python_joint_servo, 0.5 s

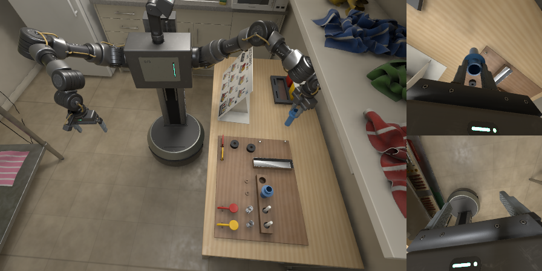R joints 137 33 -129 103 -72 35 152, 511 -301 153, 0 0 -100, 0 -100 0, 110. L joints -31 144 -20 64 -46 66 26, 452 691 201, 0 0 -100, 96 28 0, 30. Torso joints 611. Base. Camera 1072 199 949, -55 3 -84, 3 100 2
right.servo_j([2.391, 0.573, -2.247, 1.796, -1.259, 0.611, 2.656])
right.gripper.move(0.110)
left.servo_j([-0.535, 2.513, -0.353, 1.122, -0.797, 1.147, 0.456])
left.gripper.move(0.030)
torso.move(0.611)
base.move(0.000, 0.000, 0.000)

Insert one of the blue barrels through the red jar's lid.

left.servo_j([-0.369, 2.428, -0.577, 1.096, -0.921, 1.157, 0.490])
left.gripper.move(0.020)
